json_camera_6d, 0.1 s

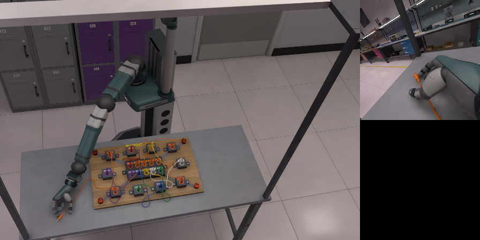R -578 463 1931, 22 97 -12, -94 19 -27, 26, tips 16 19 125, 15 76 125, 7 44 74. Base. Camera 1846, 10 -63 -77
{"arm": {"position": [-0.578, 0.463, 1.931], "rotation": [0.241, -0.171, -0.955, -0.944, 0.187, -0.272], "gripper": 0.026, "thumb": [0.016, 0.019, 0.125], "index": [0.015, 0.076, 0.125], "middle": [0.007, 0.044, 0.074]}, "base": [0.000, 0.000, 0.000]}

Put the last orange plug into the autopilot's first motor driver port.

{"arm": {"position": [-0.563, 0.469, 1.930], "rotation": [0.249, -0.173, -0.953, -0.939, 0.199, -0.282], "gripper": 0.026, "thumb": [0.015, 0.018, 0.125], "index": [0.015, 0.076, 0.125], "middle": [0.007, 0.044, 0.074]}, "base": [0.000, 0.000, 0.000]}
